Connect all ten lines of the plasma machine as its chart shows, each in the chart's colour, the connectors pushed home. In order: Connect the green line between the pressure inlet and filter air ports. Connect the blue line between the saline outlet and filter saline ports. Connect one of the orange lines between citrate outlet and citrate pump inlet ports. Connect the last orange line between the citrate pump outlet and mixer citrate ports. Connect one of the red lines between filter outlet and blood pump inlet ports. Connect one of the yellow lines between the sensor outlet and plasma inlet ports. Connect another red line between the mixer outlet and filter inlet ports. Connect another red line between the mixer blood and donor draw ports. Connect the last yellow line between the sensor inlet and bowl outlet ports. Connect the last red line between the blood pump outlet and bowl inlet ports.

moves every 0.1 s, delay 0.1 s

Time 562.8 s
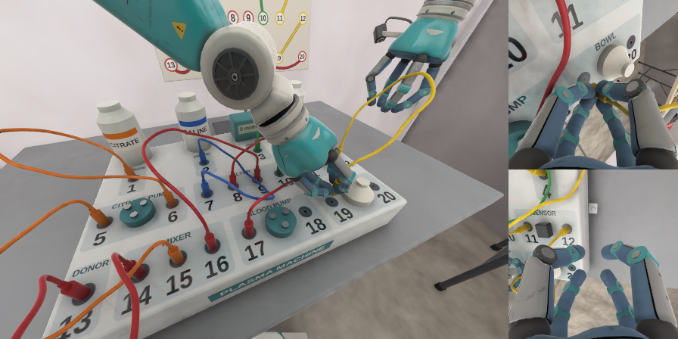C540 R565532336483598494591514462029t500478623i521500623m500521623r479500623e619463283 L532550298563578496555460574005t500514622i506500622m500496622r486500622e439466298 E500541

hold
hold
hold
hold
L501502498501500500500
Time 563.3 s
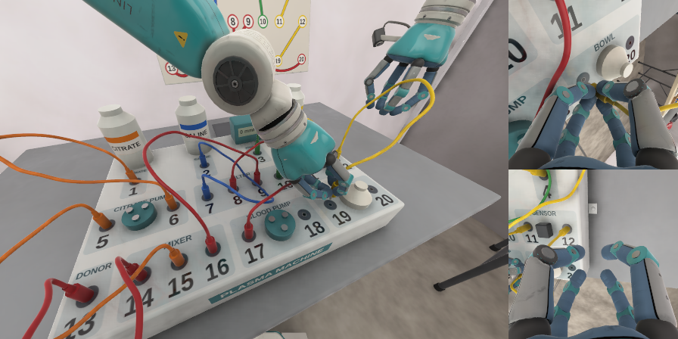C540 R565533336482598494591514462029t500478623i521500623m500521623r479500623e619464283 L532551298563578496554460574005t500514622i506500622m500496622r486500622e439467298 E500541

L502505497502500501500
L502507497
L501508498501500501500
L500507499
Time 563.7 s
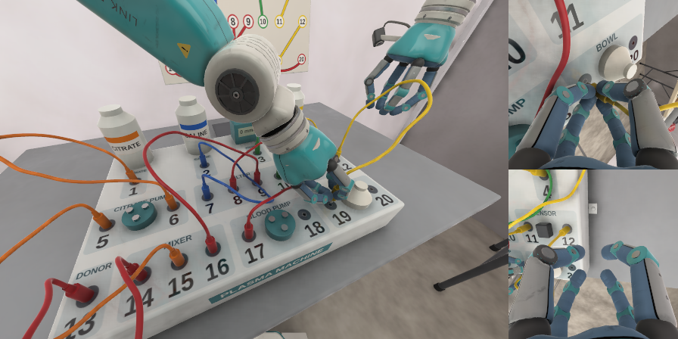C540 R565532336482598494591514462029t500478623i521500623m500521623r479500623e619464283 L532553298562578497555459573005t500514622i506500622m500496622r486500622e441468298 E500541

L500505499
L499503499t500488494i479500486m500519487r519500489
Lt500486492i477500483m500522484r522500487
Lt500484491i475500481m500524482r524500485
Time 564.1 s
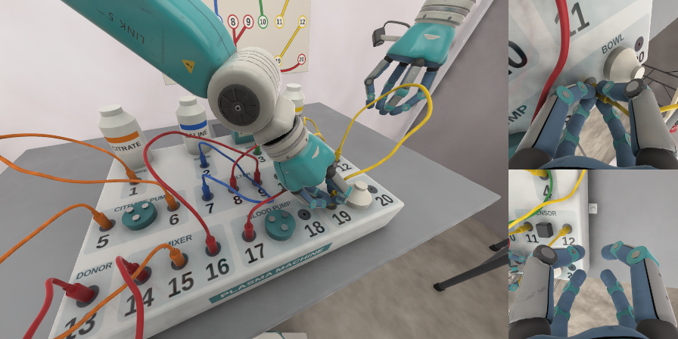C540 R565532336482598494591514462029t500478623i521500623m500521623r479500623e619464283 L532555298562579498555459573005t500515622i506500622m500496622r487500622e441471298 E500541

Lt500483490i474500479m500525480r525500483
L500501499
L500504500
L500506500
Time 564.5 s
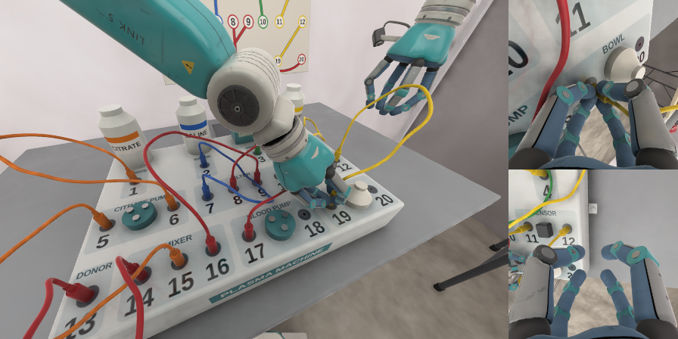C540 R565532336482598494591514462029t500478623i521500623m500521623r479500623e619464283 L532555298562579498555459573005t500514622i506500622m500497622r487500622e441471298 E500541

L500509500e504504500
L500513501
L500512501
L500509501
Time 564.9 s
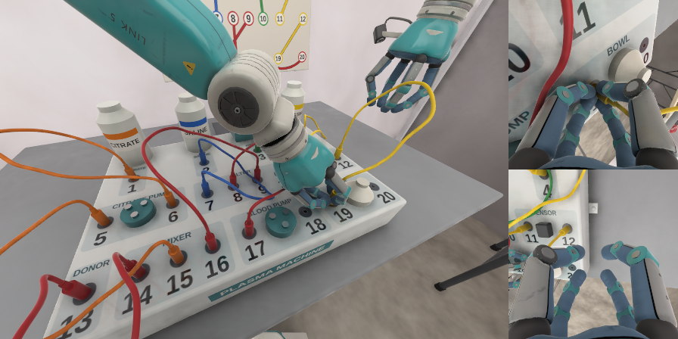C540 R565531336483598494591514462029t500478623i521500623m500521623r479500623e619463283 L533555298562578497555459573005t500514621i506500622m500496622r487500621e442470298 E500541

hold
L500507501
L500504501
L500501501
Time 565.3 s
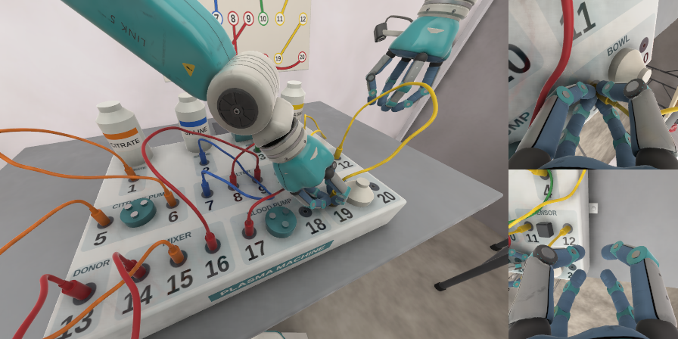C540 R565530336482598494591514462029t500478623i521500623m500521623r479500623e619463283 L533555298563578497555458573005t500514621i506500622m500496622r487500621e442470298 E500541

L500500501
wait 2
Lt500485492i477500483m500521483r522500486
Lt500494497i491500493m500507493r511500494
Lt500504500i509500499m500489500r497500500
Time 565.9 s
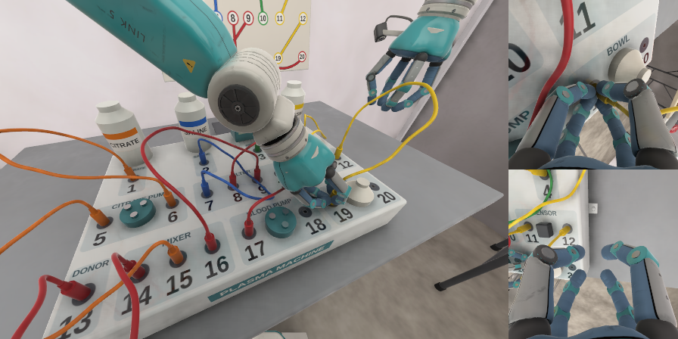C540 R565530336482598494591514462029t500478623i521500623m500521623r479500623e619463283 L532555298562579497555459573005t500514622i506500622m500497622r487500621e442470298 E500541

Lt500507502i515500501m500482502r492500502
Lt500507502r491500502
Lt500506501i514500503m500488502r492500501
Lt500502501i514500504m500489503r496500501
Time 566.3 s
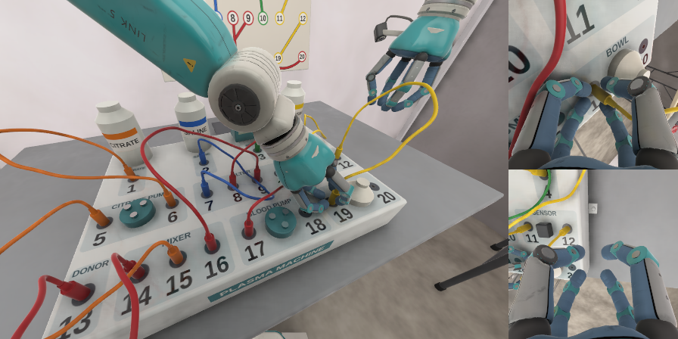C540 R565530336482598494591514462029t500478623i521500623m500521623r479500623e619463283 L533555298562579498555459573022t500521623i513500620m500486621r479500623e442470298 E500541

Lt500500499i514500504m500489503r499500500
R501499499500501500500 L498501500t500499500i515500504m500488503r501500500
R503500500500503500500 L497498500i516500505m500488504
R506501500500506500500t500496500i504500500m500504500r496500500 L493493500i515500504m500489503
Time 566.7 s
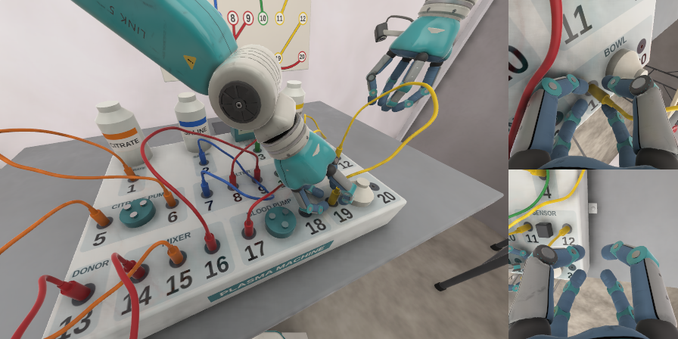C540 R566531336482598494591514461029t500478623i521500623m500521623r479500623e619463283 L533554298562579498555459573028t500522623i518500621m500481622r477500623e442469298 E500541

R510502500500510500500e507498495 L489485500i514500504m500491503r501500500
R513502499500514500500e509497493 L485475500m500498501
R515503499500517501500e510497491 L481466500i498500500m500504499e490485502
R516504499501518501500 L477461499i492500499m500506499e476465498
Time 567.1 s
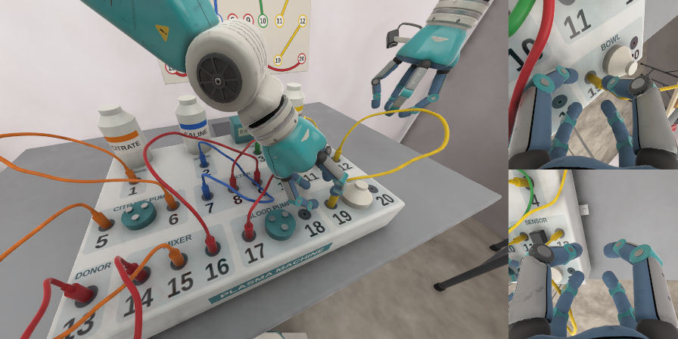C540 R570534336481598497583514445037t500475623i525500623m500525623r475500623e622463281 L527548298561579498555459573037t500522623i532500625m500472625r478500623e437465298 E500541

R517504499501518500500 L475456500i491500498m500505499
R518503499500517500500 L477455500t500505500i499500498m500498499r495500500
R516503499500517500500 L480455500
R516504499500518500500 L484458500
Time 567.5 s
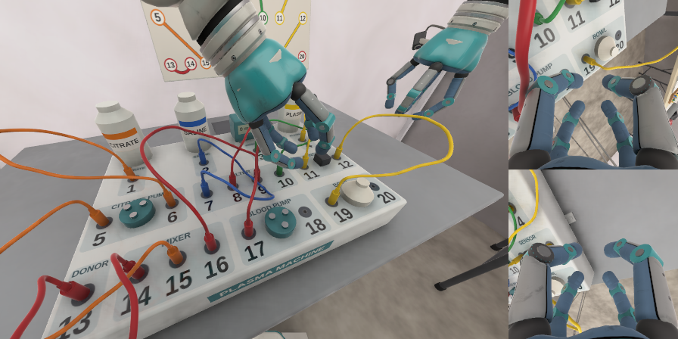C540 R578534337481598503565515425037t500475623i525500623m500525623r475500623e626462277 L517528299562579498555459573035t500524623i525500623m500476623r476500623e425448297 E500541

R517504499500518501500 L490464499i501500500
R518504500500518501500 L495472499
R517504500500518500500 L497482499
R516504499500517500500 L499490500
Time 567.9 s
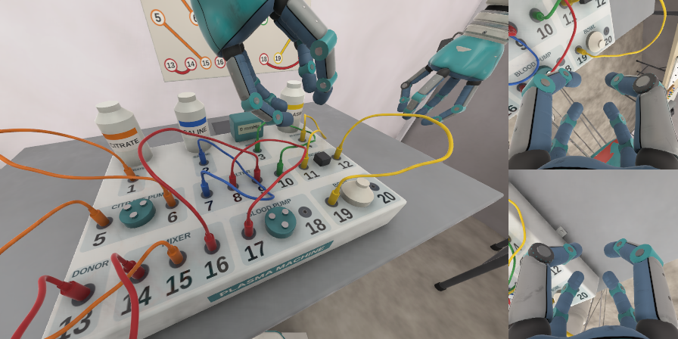C540 R585537337482598508542515410037t500475623i525500623m500525623r475500623e630462273 L513514299562579498555459573040t500527623i527500623m500473623r473500623e416441293 E500541

R516504499501517500500
R517503500501518500500e506496492
R517503499500518501500e504497495 L500499499
R517504499500518501500
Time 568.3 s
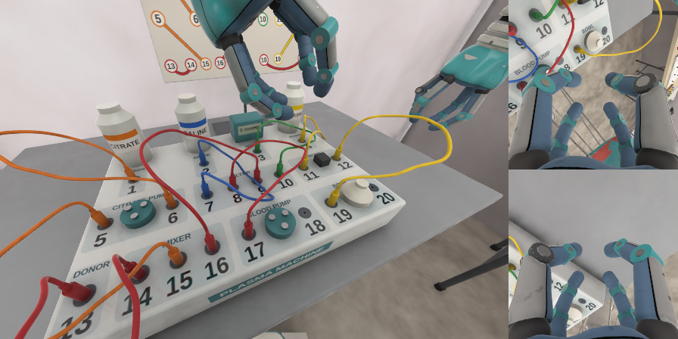C540 R592540337484598513516515402037t500475623i525500623m500525623r475500623e632463270 L513513299562579498555459573040t500527623i527500623m500473623r473500623e415441293 E500541

R517505499500518500500
R516503500500517500500
R516503500500517500500
R517503499501518500500
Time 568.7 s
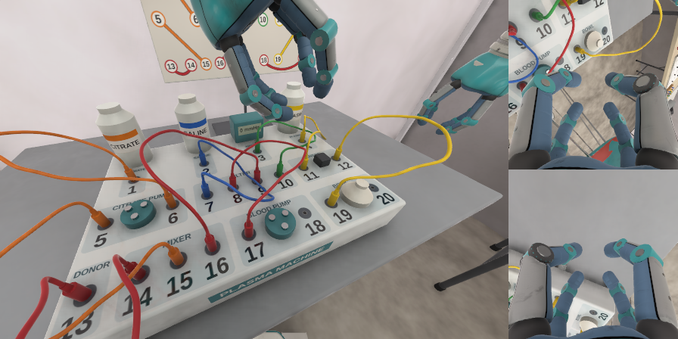C540 R600542338488598516489515402037t500475623i525500623m500525623r475500623e634462267 L513513299562579498555459573040t500527623i527500623m500473623r473500623e415441293 E500541

R517503499501518500500
R516504499500518500500
R517504500500518500500
R517504500500517501500
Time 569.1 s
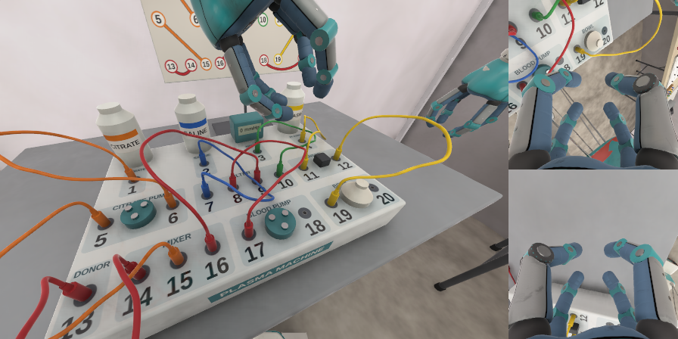C540 R607544338493598519463515408037t500475623i525500623m500525623r475500623e636462265 L513513299562579498555459573040t500527623i527500623m500473623r473500623e415441293 E500541

R516503500500517501500
R516503500501518500500
R516504499501518500500
R517504499500517500500
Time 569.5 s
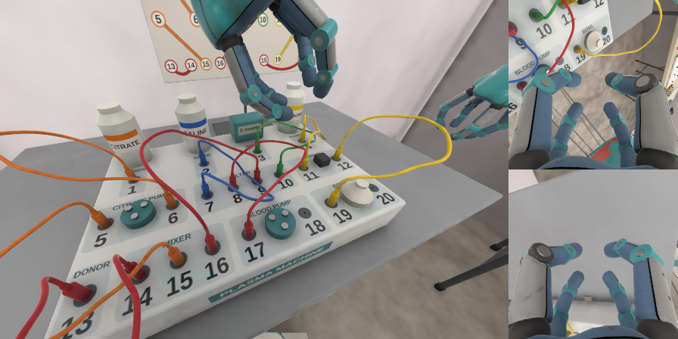C540 R615546338498598521439515422037t500475623i525500623m500525623r475500623e637463264 L513513299562579498555459573040t500527623i527500623m500473623r473500623e415441293 E500541

R519504500500516500500
R519505500500514500500
R520505500500511500500
R519504500500507500500
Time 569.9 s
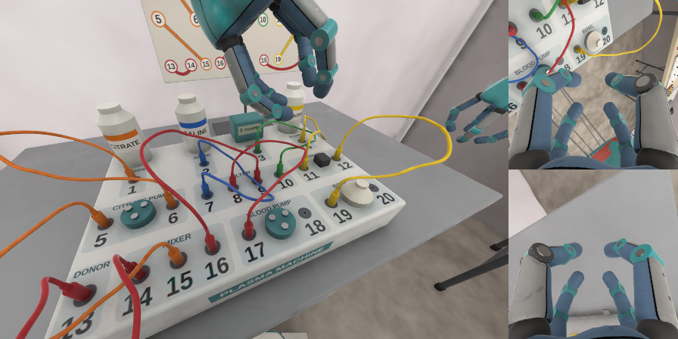C540 R623549339502598521423515438037t500475623i525500623m500525623r475500623e637464263 L513513299562579498555459573040t500527623i527500623m500473623r473500623e415441293 E500541

R515503500500504500500e501501500
R509501499e500500500
Re500500500
R501499499
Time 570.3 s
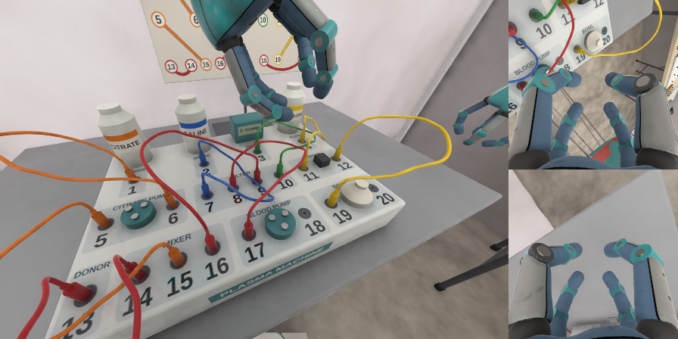C540 R629551339503598520420515442037t500475623i525500623m500525623r475500623e637465263 L513514299562579498555459573040t500527623i527500623m500473623r473500623e415441293 E500541

hold
hold
B500500503
B501500512
B501500526
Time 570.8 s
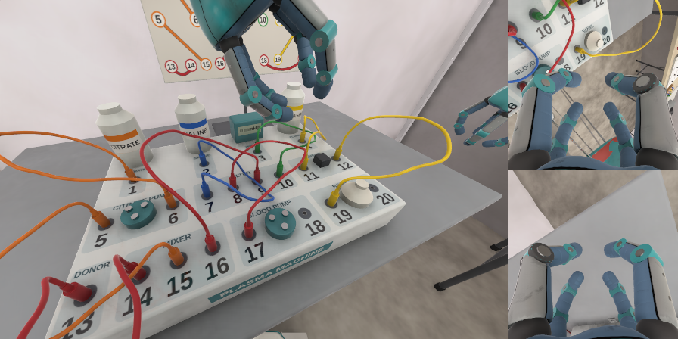C540 R629551339503598520420515442037t500475623i525500623m500525623r475500623e637465263 L513514299562579498555459573040t500527623i527500623m500473623r473500623e415441293 E500541

R499498500 L499498499 B502501540
R498498500 B502502550
B503504558
R499499501 B503505566
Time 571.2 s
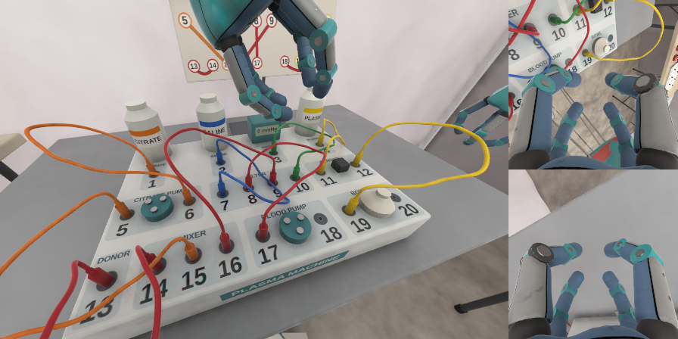C540 R629551339503598521420515442037t500475623i525500623m500525623r475500623e637465264 L513513299562579498555459573040t500527623i527500623m500473623r473500623e415441293 E500541

L499499500 B504507569
R500499500 B504509569
B504512566
B503514562
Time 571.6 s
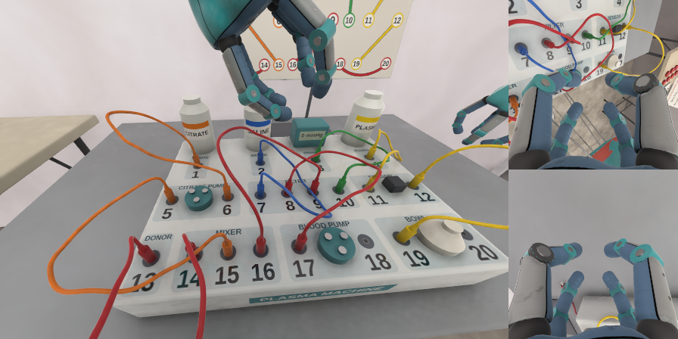C540 R628551339503598521420515442037t500475623i525500623m500525623r475500623e637465264 L512513299562579498555459573040t500527623i527500623m500473623r473500623e415441293 E500541

L500499500 B502517556
B502520549
B502522544
B501524533
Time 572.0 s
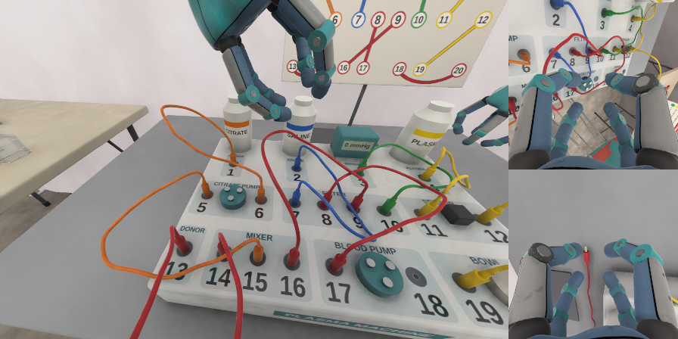C540 R629551339503598520420515442037t500475623i525500623m500525623r475500623e637465264 L512514299562579498555459573040t500527623i527500623m500473623r473500623e414441293 E500541

R501499499 B501525523
R502498496 B501526517
hold
L500499499
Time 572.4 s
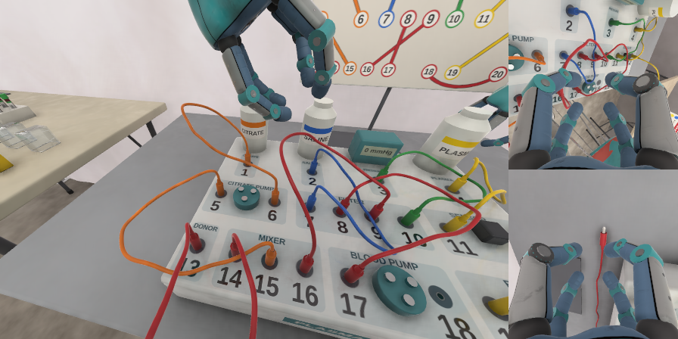C540 R629551339503598520420515442037t500475623i525500623m500525623r475500623e637465263 L512513299562579498555459573040t500527623i527500623m500473623r473500623e414441292 E500541

hold
hold
hold
hold
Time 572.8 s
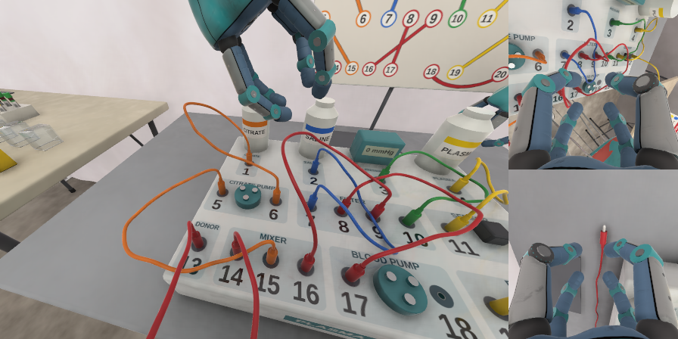C540 R629551339503598520420515442037t500475623i525500623m500525623r475500623e637465263 L512514299562579498555459573040t500527623i527500623m500473623r473500623e415441292 E500541

hold
hold
R500498499
R500499499 B500500500
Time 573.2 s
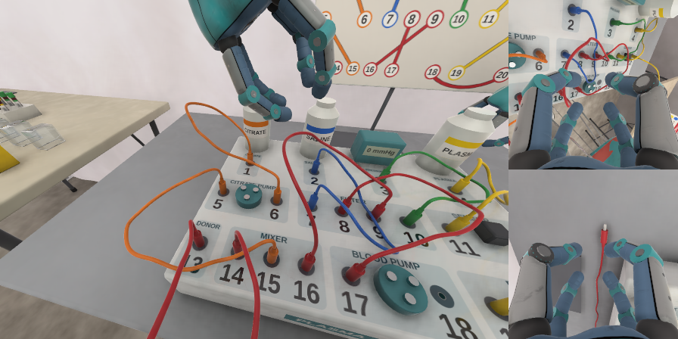C540 R629551339503598520420515442037t500475623i525500623m500525623r475500623e637465263 L512514299562579498555459573040t500527623i527500623m500473623r473500623e415441293 E500541

R499502498
R494505496
R501512493 L502499499500501500500
R501517492 L503500501
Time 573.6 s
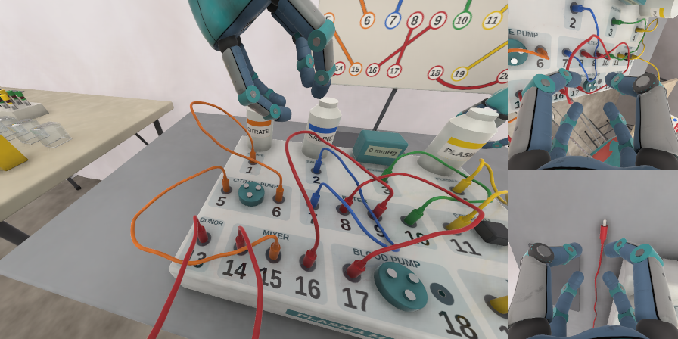C540 R628552338503598521420515442037t500474623i525500623m500525623r475500623e637466264 L512513299562579498555459573040t500527623i527500623m500473623r473500623e415441293 E500541

R500513492
R497508496501499500500 L499498497
R497505501 L498499499
R499502502 L499499501500499500500
